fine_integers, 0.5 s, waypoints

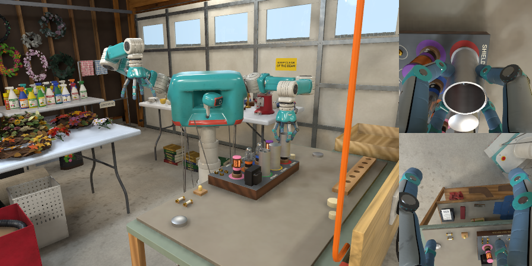R 438 -307 363, 0 0 -100, 0 100 0, 126, tips 0 -73 123, 72 0 123, 0 72 123, -72 0 123. L 527 342 166, 1 0 -100, -10 100 0, 40, tips 0 26 123, 27 0 123, 0 -28 123, -27 0 122. Base. Camera 1766 21 546, -96 -4 -27, -3 100 -4
43826,-30733,36349,-40,-31404,56,12610,0,-7262,12319,7242,0,12326,0,7241,12326,-7242,0,12326,52663,34160,16638,-1492,31257,-42,4010,0,2568,12282,2678,0,12252,0,-2781,12251,-2686,0,12233,0,0,0

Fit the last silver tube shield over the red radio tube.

43826,-30749,36346,-40,-31402,56,12610,0,-7253,12323,7235,0,12329,0,7235,12329,-7235,0,12329,52630,34165,16045,-1485,31252,-55,2510,0,800,11497,224,0,11181,0,-305,11184,-412,0,11195,-29,1,0
